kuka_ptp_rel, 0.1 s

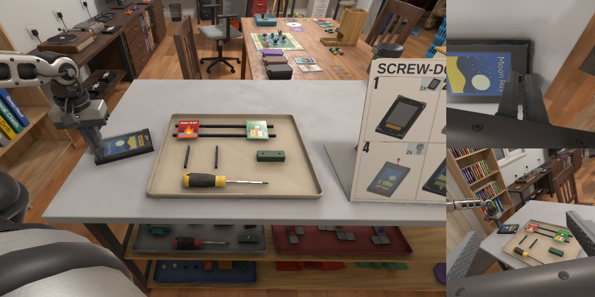R joints 60 35 -4 119 -75 77 0, 375 -107 440, 24 96 -15, 97 -25 -5, 110. L joints 48 103 -70 94 -82 69 -146, 281 580 35, 0 0 -100, -69 73 0, 7. Torso joints 353. Base. Head 34 43. Camera 108 47 432, 60 41 -68, 57 -82 0

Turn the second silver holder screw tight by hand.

R: PTP_REL {A1 -0.17, A2 0.03, A3 0.11, A4 0.04, A5 0.05, A6 0.00, A7 -0.09}
L: PTP_REL {A1 0.23, A2 -0.02, A3 -0.21, A4 0.07, A5 -0.10, A6 0.00, A7 -2.50}
L: GRIP(22.3)
